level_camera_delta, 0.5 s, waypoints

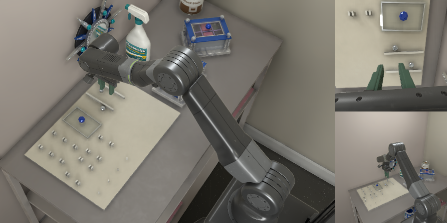R -119 1307 952, 0 100 0, -86 0 51, 30. Base. Camera 1445, 6 83 55, 100 -8 0

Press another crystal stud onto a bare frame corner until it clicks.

R482580492499511500500 B500500500
